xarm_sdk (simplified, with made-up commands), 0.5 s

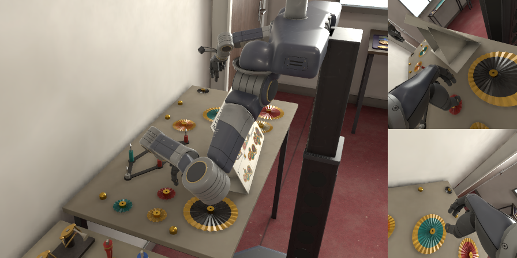R 446 -478 1005, 0 0 -100, 55 -84 0, 27, tips 15 26 124, 24 68 125, 6 68 125, -10 40 66, -21 39 59. L 322 185 897, 1 1 -100, 24 97 1, 34, tips 15 -22 124, 24 -71 125, 6 -72 125, -10 -40 66, -21 -39 60. Base. Camera -148 1169 1735, 34 -79 -50, -92 -39 0
right.set_servo_cartesian([445.6, -478.2, 1004.7, -179.8, 0.0, 33.0])
right.set_gripper_position(239)
right.move_thumb(15.1, 25.8, 124.5)
right.move_index(23.7, 67.8, 125.4)
right.move_middle(6.1, 67.8, 125.3)
right.move_ring(-9.8, 40.4, 65.9)
right.move_little(-21.4, 39.0, 59.5)
left.set_servo_cartesian([322.1, 184.6, 897.3, 179.5, 0.2, 166.3])
left.set_gripper_position(303)
left.move_thumb(15.4, -22.2, 124.2)
left.move_index(23.6, -71.4, 125.1)
left.move_middle(5.8, -71.5, 125.2)
left.move_ring(-9.7, -39.8, 66.3)
left.move_little(-21.4, -38.7, 59.8)
base.move(0.0, 0.0, 0.0)

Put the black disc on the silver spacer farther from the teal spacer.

right.set_servo_cartesian([445.7, -478.3, 1004.4, -179.8, -0.1, 33.0])
right.set_gripper_position(242)
right.move_thumb(15.3, 25.9, 124.5)
right.move_index(23.7, 67.6, 125.4)
right.move_middle(6.0, 67.1, 125.3)
right.move_ring(-9.9, 40.4, 65.1)
right.move_little(-20.8, 39.2, 58.9)
left.set_servo_cartesian([230.8, 196.6, 888.8, 179.6, -0.2, 146.3])
left.move_thumb(15.5, -22.3, 124.2)
left.move_index(23.6, -72.2, 125.1)
left.move_ring(-9.7, -39.8, 66.4)
left.move_little(-21.6, -38.7, 59.5)
base.move(0.0, 0.1, 0.0)
